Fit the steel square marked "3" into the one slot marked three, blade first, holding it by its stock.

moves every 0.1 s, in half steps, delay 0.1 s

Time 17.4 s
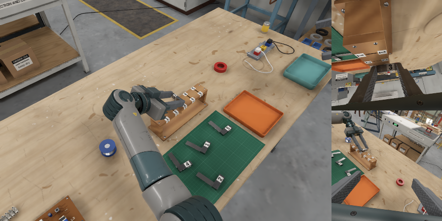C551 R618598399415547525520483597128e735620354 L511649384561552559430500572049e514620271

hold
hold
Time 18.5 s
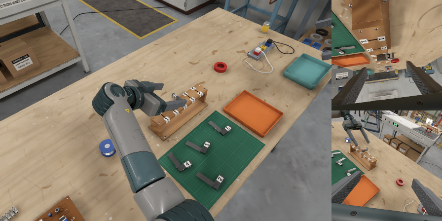C551 R618598399415547525520483597128e735620354 L507640381561553559430500571098e510618268

L474428470500502500515
L476438476
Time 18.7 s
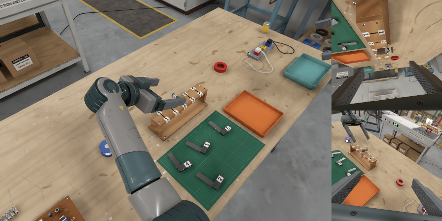C551 R618598399415547525520483597128e735620354 L504632378561553559430500571126e508616267

L483456480
hold
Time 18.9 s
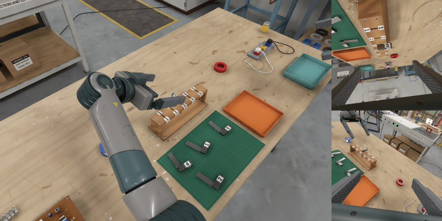C551 R618598399415547525520483597128e735620354 L502628376561553559430500572128e506614267

L496488493
hold
